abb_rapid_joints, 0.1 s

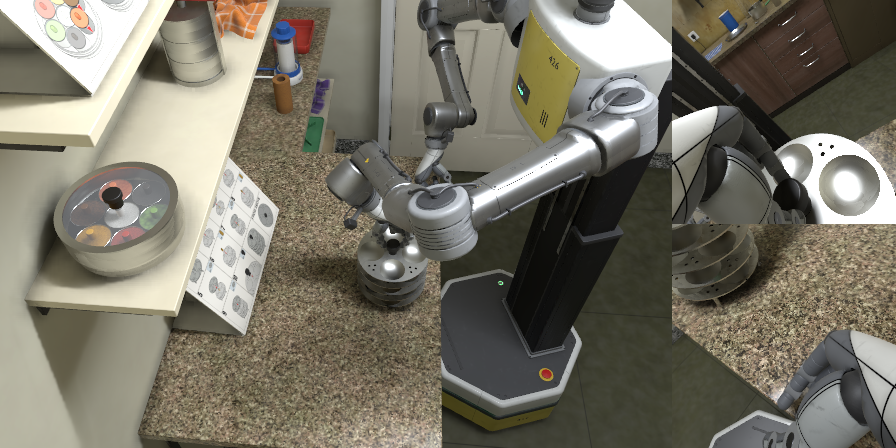R joints 12 61 -86 131 1 -42 111, 246 -126 910, -42 55 -72, 88 5 -47, 13, tips 15 30 134, 16 72 136, 7 47 80, -11 44 71. L joints 79 34 -94 103 115 -82 -115, 462 85 1033, 0 0 -100, 98 -22 0, 15, tips 15 -28 134, 16 -71 135, 7 -48 68, -11 -46 60. Torso joints 941. Base. Camera 745 899 2141, -11 -63 -77, -97 22 -4
T_ROB_R: MoveAbsJ [12.1,61.4,-86.4,130.9,0.9,-41.9,110.9], vmax, fine, tool0;
T_ROB_R: g_MoveTo 13.3;
T_ROB_R: Set_thumb [15.2,30.0,134.3];
T_ROB_R: Set_index [16.0,71.7,135.7];
T_ROB_R: Set_middle [7.2,47.1,80.0];
T_ROB_R: Set_ring [-10.6,43.5,71.4];
T_ROB_L: MoveAbsJ [79.3,34.0,-94.0,103.1,114.8,-81.8,-115.4], vmax, fine, tool0;
T_ROB_L: g_MoveTo 14.9;
T_ROB_L: Set_thumb [14.9,-28.4,133.7];
T_ROB_L: Set_index [16.1,-70.7,135.2];
T_ROB_L: Set_middle [7.0,-48.3,67.6];
T_ROB_L: Set_ring [-10.7,-46.1,60.4];
Set_torso [941.1];
Set_base [0.0,0.0,0.0];

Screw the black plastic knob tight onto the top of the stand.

T_ROB_R: MoveAbsJ [12.1,61.4,-86.4,130.9,0.9,-41.8,110.9], vmax, fine, tool0;
T_ROB_R: g_MoveTo 13.1;
T_ROB_R: Set_thumb [15.4,29.6,134.3];
T_ROB_R: Set_index [15.8,71.3,135.6];
T_ROB_R: Set_middle [7.1,46.8,79.8];
T_ROB_R: Set_ring [-10.5,43.5,71.5];
T_ROB_L: MoveAbsJ [79.3,34.0,-94.0,103.1,114.8,-81.7,-115.3], vmax, fine, tool0;
T_ROB_L: g_MoveTo 0.0;
T_ROB_L: Set_thumb [14.9,-37.8,131.7];
T_ROB_L: Set_index [18.1,-61.7,133.2];
T_ROB_L: Set_middle [7.0,-48.4,67.6];
T_ROB_L: Set_ring [-10.7,-45.7,60.5];
Set_base [0.0,-0.1,0.0];
